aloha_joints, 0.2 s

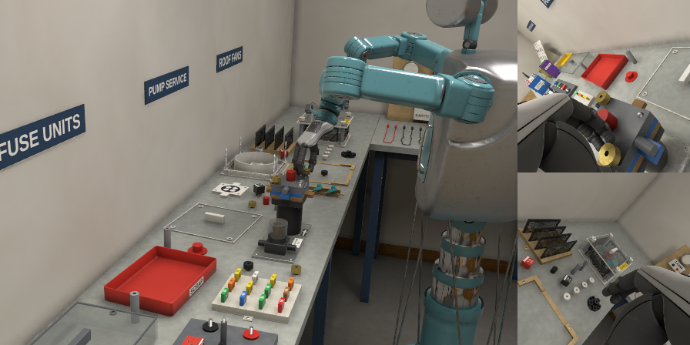R joints 111 62 -100 123 70 -115 129, 427 -361 270, 0 0 -100, 26 -97 0, 96, tips 15 -12 123, 24 105 124, 6 106 125. L joints 106 22 -112 109 77 -104 155, 452 160 179, 0 0 -100, -36 -93 0, 28, tips 15 -25 124, 25 -68 125, 6 -69 125. Torso joints 327. Base. Camera 166 1733 699, 25 -92 -32, -96 -27 4
[1.858, 0.380, -1.947, 1.900, 1.351, -1.808, 2.698, 0.29, 0.015, -0.025, 0.124, 0.025, -0.068, 0.125, 0.006, -0.069, 0.125, 1.943, 1.074, -1.740, 2.140, 1.227, -2.001, 2.255, 1.00, 0.015, -0.012, 0.123, 0.024, 0.105, 0.124, 0.006, 0.106, 0.125, 0.327, 0.000, 0.000, 0.000]

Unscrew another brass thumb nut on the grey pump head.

[1.878, 0.398, -1.971, 1.950, 1.305, -1.767, 2.633, 0.31, 0.015, -0.025, 0.124, 0.024, -0.070, 0.126, 0.006, -0.070, 0.125, 1.942, 1.074, -1.740, 2.141, 1.227, -2.001, 2.257, 1.00, 0.015, -0.012, 0.123, 0.024, 0.105, 0.124, 0.006, 0.106, 0.125, 0.328, 0.000, 0.000, 0.000]
